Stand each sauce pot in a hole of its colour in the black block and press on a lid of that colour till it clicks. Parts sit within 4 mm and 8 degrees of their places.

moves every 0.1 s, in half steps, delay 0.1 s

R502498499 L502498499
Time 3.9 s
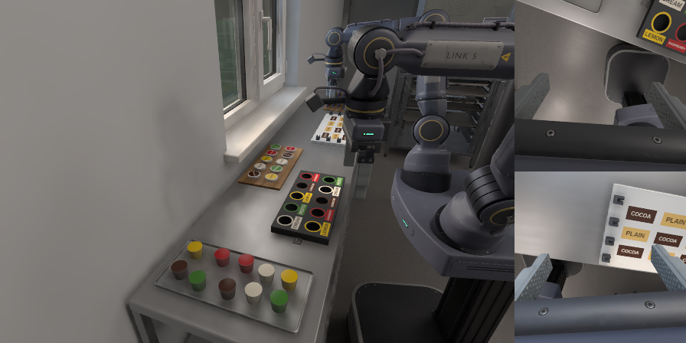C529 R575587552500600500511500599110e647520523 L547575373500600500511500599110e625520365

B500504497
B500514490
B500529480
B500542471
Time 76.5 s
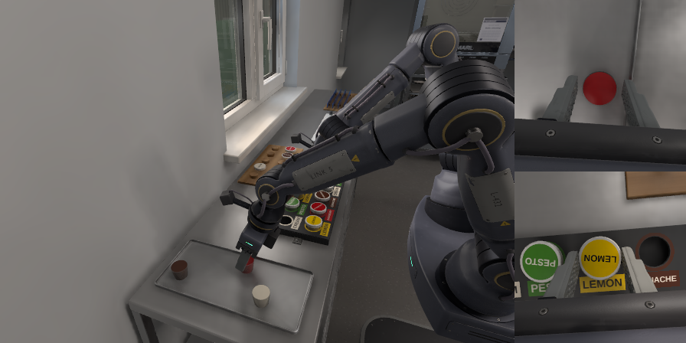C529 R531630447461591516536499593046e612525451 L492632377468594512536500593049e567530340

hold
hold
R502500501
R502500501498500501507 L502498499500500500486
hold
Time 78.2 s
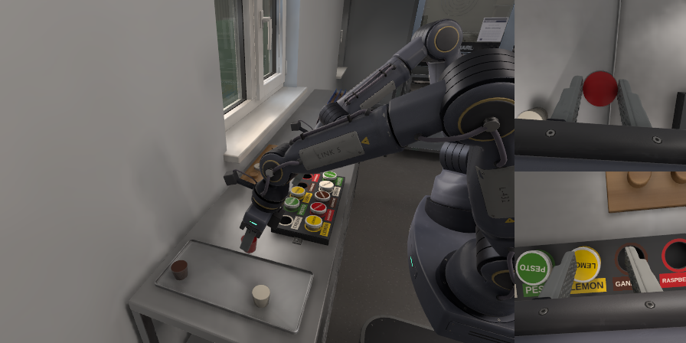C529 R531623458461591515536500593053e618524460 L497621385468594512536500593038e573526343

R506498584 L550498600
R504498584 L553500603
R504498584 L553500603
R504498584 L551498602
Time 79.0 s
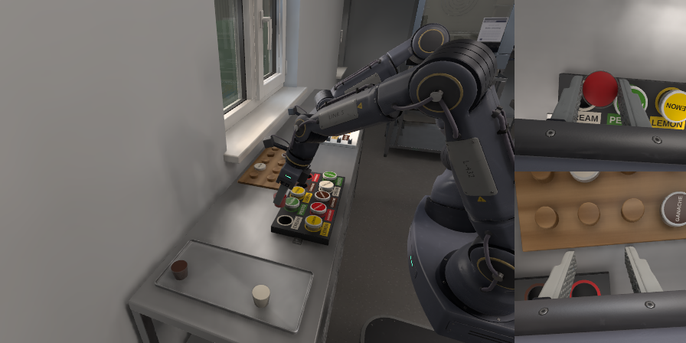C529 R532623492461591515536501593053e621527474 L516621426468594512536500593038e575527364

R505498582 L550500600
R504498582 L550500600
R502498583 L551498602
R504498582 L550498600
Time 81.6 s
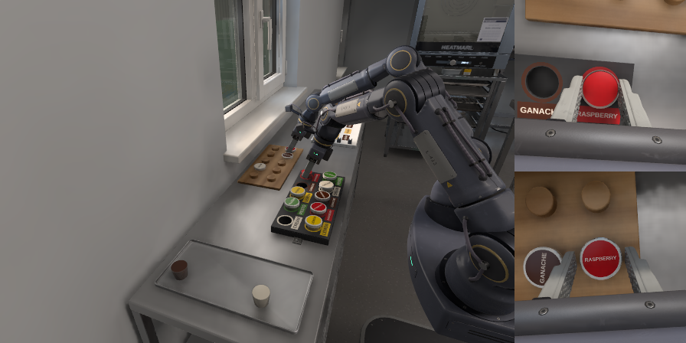C529 R533635536461591515536501593053e618543495 L542633478468594512536500593038e583544403

R501500498
R501498498502498499491 L501500498500498500511
hold
R501498498500500500500 L501500498500500500500
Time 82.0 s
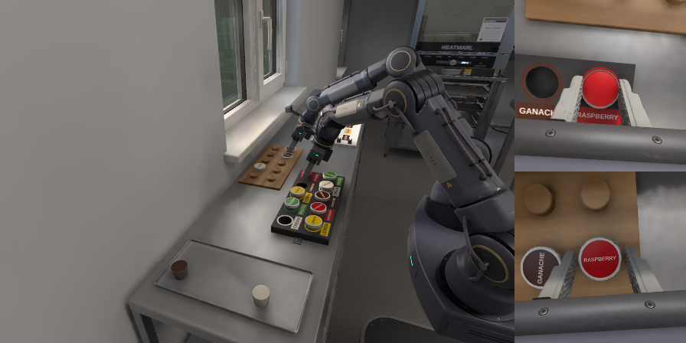C529 R534636536461591515535500594053e617543495 L542633478468594512535500594038e583544404

hold
hold
hold
R501494496500500500497 L501494498
R501478496 L501478498
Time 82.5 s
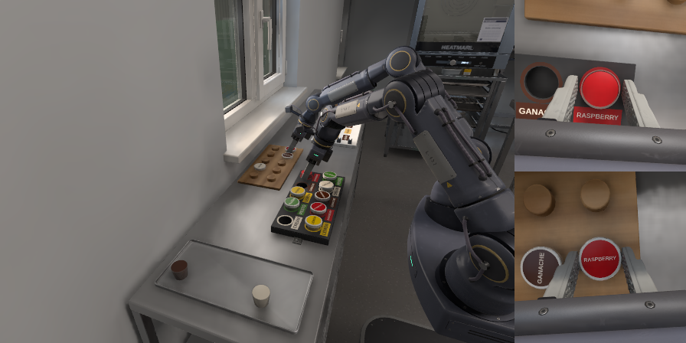C529 R534636536461591515536500593047e617544495 L542633478468594512536500593049e583544404

R501458496 L501460496
R503448489 L496450478
R503450476 L487452456
R506460463 L477462430e485460442
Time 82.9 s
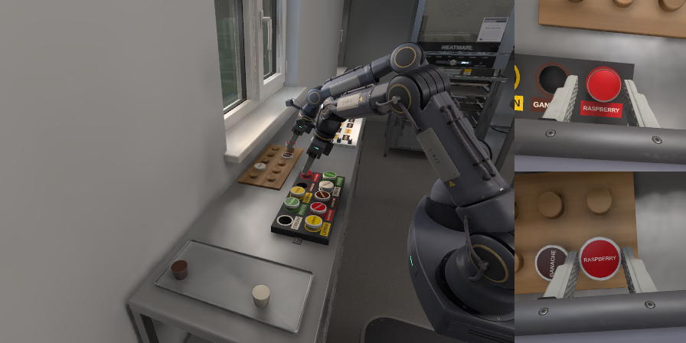C529 R534628534461591515536500593047e619541493 L541625476468594512536500593049e584541401

R509472452 L470474413e482460432
R509484447 L466486399e485462427
R509494445 L467494397e487466429
R510498443 L464498394
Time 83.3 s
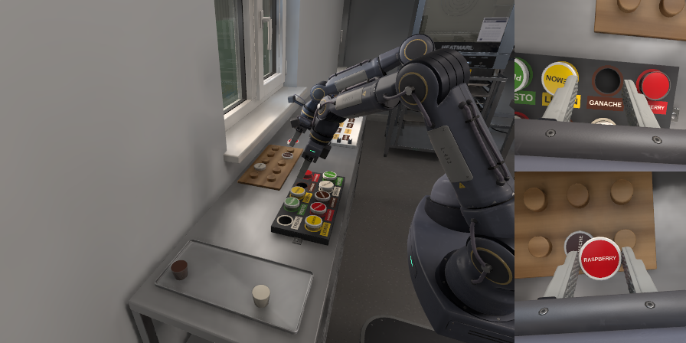C529 R536623523461591515536500593047e623534487 L534621454468594512536500593049e581530382

R510498443 L464500394
R510498443 L463500390
R510496443 L466498393
R510498443 L464498394
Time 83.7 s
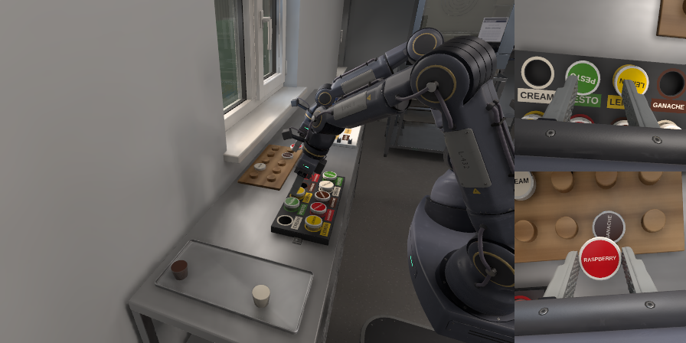C529 R538623511461591515536500593047e625529482 L526621431468594512536500593049e579525366

R511498445 L464498394
R510498443 L464498392
R510498443 L466498393
R508498443 L467498395
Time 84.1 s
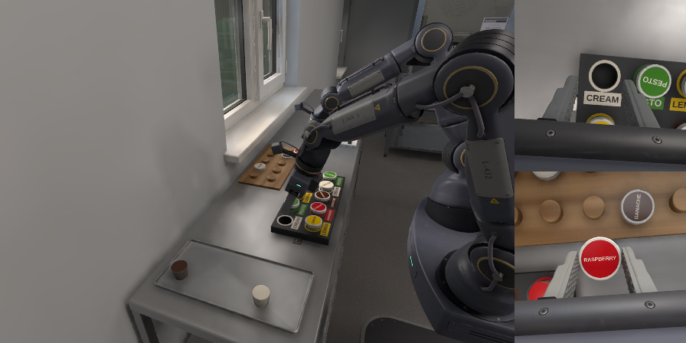C529 R539623499461591515536500593047e627526477 L518621409468594512536500593049e579522351

R510500443 L464498392
R510498443 L464500392
R511498445 L464500394
R509498447 L468498399
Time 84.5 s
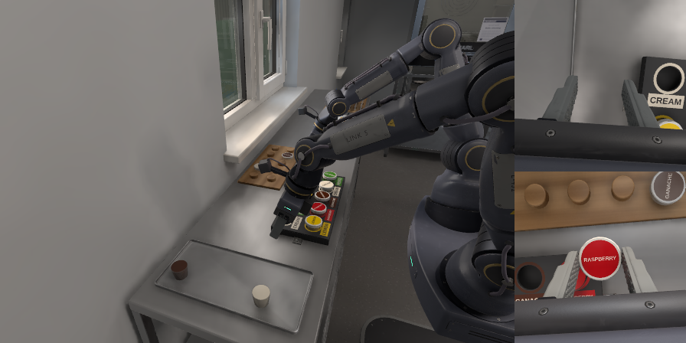C529 R541623488461591515536500593047e628524473 L511621389468594512536500593049e581522342

R508500450 L470498405
R507498460 L476498426
R508498471 L482498447
L491498471
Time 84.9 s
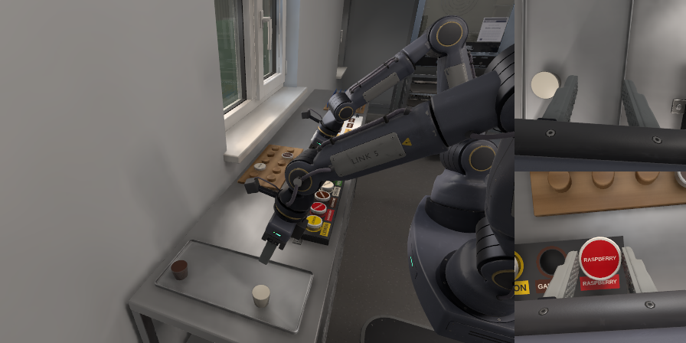C529 R542623479461591515536500593047e628522469 L505621371468594512536500593049e582523333

R503500497
hold
L502498501
hold
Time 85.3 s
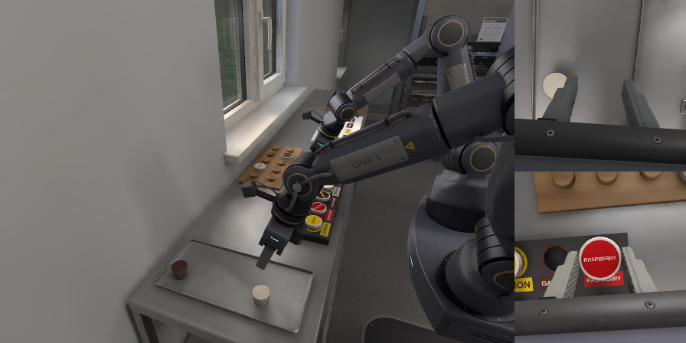C529 R543623478461591515536500593047e628522468 L504621368468594512536500593049e582523332

hold
L502498501
L503498503
hold
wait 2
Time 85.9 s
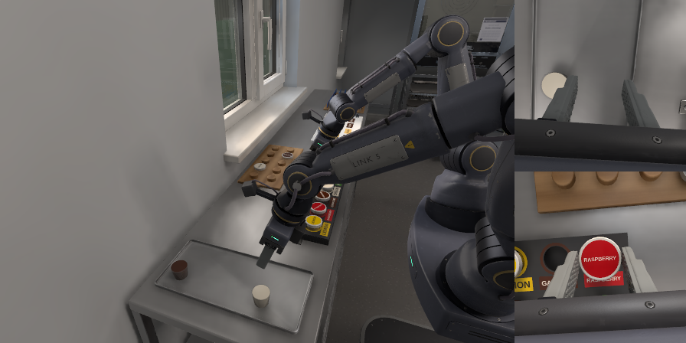C529 R543623478461591515536500593047e628522468 L504621369468594512536500593049e582523332

R502504501 L500504485
R501510502 L496510472
R500516500 L491512457
R502518499 L491514448
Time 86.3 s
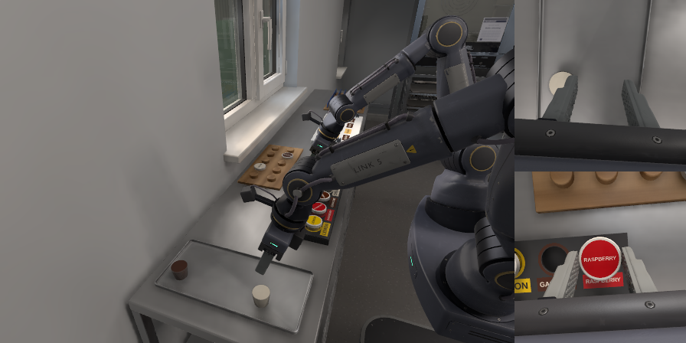C529 R542625478461591515536500593047e627523468 L503623363468594512536500593049e582523331

R502518499 L491512448
R502518499 L494514458
R502516499 L496520474
R502514499 L498528486
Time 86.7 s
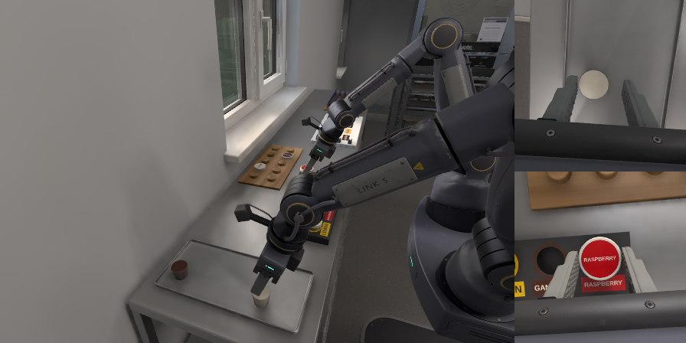C529 R542629478461591515536500593047e624523468 L501626354468594512536500593049e580524328

R502510499 L501530496
R502508499 L502530499
R502504501 L502522499
R502502501 L502512499
